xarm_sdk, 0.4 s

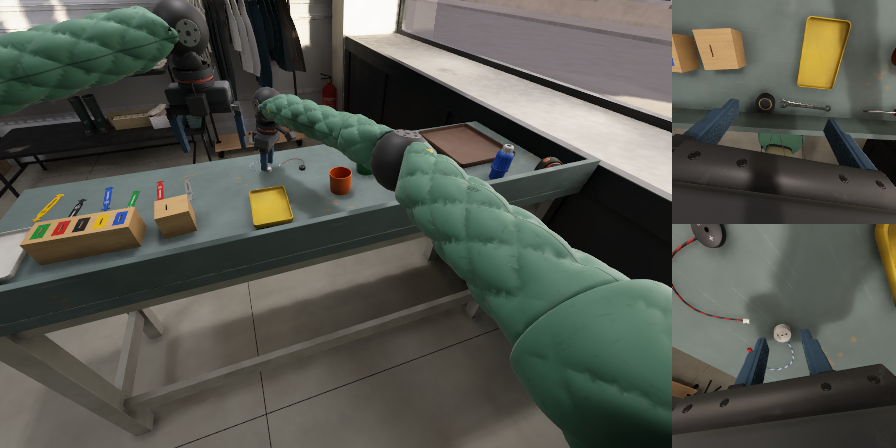R 1060 75 30, 5 16 -99, -94 34 0, 42. L 772 152 250, 0 0 -100, 0 -100 0, 110. Camera 150 -11 543, 73 -13 -67, -17 -99 0
right.set_servo_cartesian([1059.8, 75.2, 30.0, 179.8, 9.7, -110.0])
right.set_gripper_position(324)
left.set_servo_cartesian([771.6, 151.9, 250.4, -179.9, 0.1, 0.0])
left.set_gripper_position(850)

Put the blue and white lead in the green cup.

right.set_servo_cartesian([1059.9, 75.1, 12.2, 179.9, 9.7, -110.0])
left.set_servo_cartesian([771.6, 151.8, 250.5, -179.9, 0.1, 0.0])
